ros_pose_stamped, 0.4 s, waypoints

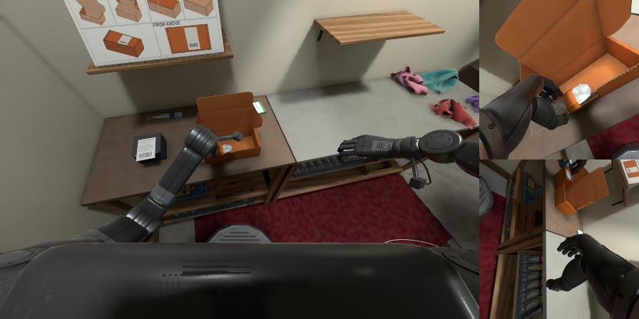R 387 -432 893, 32 -12 -94, 36 93 0, 69, tips 15 5 125, 21 89 126, 4 89 125, -13 90 122, -27 89 109. L 435 105 874, 0 0 -100, -98 -19 0, 41, tips 15 -18 124, 21 -75 126, 4 -75 125, -12 -73 122, -27 -70 109. Base. Head 0 58. Camera 66 -3 1410, 52 0 -86, 0 -100 0
right_pose: {position: {x: 0.3869, y: -0.4320, z: 0.8933}, orientation: {x: 0.180, y: 0.968, z: -0.031, w: 0.171}}
right_gripper: {position: 0.0689}
right_thumb: {thumb_x: 0.0147, thumb_y: 0.0050, thumb_z: 0.1247}
right_index: {index_x: 0.0210, index_y: 0.0888, index_z: 0.1255}
right_middle: {middle_x: 0.0039, middle_y: 0.0890, middle_z: 0.1252}
right_ring: {ring_x: -0.0126, ring_y: 0.0898, ring_z: 0.1216}
right_little: {little_x: -0.0271, little_y: 0.0885, little_z: 0.1093}
left_pose: {position: {x: 0.4350, y: 0.1045, z: 0.8743}, orientation: {x: -0.772, y: 0.635, z: 0.001, w: 0.003}}
left_gripper: {position: 0.0413}
left_thumb: {thumb_x: 0.0145, thumb_y: -0.0183, thumb_z: 0.1244}
left_index: {index_x: 0.0210, index_y: -0.0746, index_z: 0.1255}
left_middle: {middle_x: 0.0037, middle_y: -0.0747, middle_z: 0.1251}
left_ring: {ring_x: -0.0124, ring_y: -0.0726, ring_z: 0.1217}
left_little: {little_x: -0.0270, little_y: -0.0702, little_z: 0.1095}
base: {forward: 0.0000, left: 0.0000, turn_left: 0.000}
head: {pan: 0.000, tilt: 1.013}

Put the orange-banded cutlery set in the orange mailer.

right_pose: {position: {x: 0.3874, y: -0.4316, z: 0.8929}, orientation: {x: 0.180, y: 0.968, z: -0.031, w: 0.170}}
right_gripper: {position: 0.0693}
right_thumb: {thumb_x: 0.0147, thumb_y: 0.0052, thumb_z: 0.1247}
right_index: {index_x: 0.0209, index_y: 0.0885, index_z: 0.1255}
right_middle: {middle_x: 0.0039, middle_y: 0.0886, middle_z: 0.1252}
right_ring: {ring_x: -0.0125, ring_y: 0.0900, ring_z: 0.1216}
right_little: {little_x: -0.0279, little_y: 0.0920, little_z: 0.1080}
left_pose: {position: {x: 0.5025, y: 0.0259, z: 0.8520}, orientation: {x: -0.772, y: 0.636, z: -0.001, w: 0.001}}
left_gripper: {position: 0.0265}
left_thumb: {thumb_x: 0.0145, thumb_y: -0.0304, thumb_z: 0.1225}
left_index: {index_x: 0.0208, index_y: -0.0674, index_z: 0.1245}
left_middle: {middle_x: 0.0038, middle_y: -0.0706, middle_z: 0.1242}
left_ring: {ring_x: -0.0127, ring_y: -0.0708, ring_z: 0.1217}
left_little: {little_x: -0.0271, little_y: -0.0705, little_z: 0.1094}
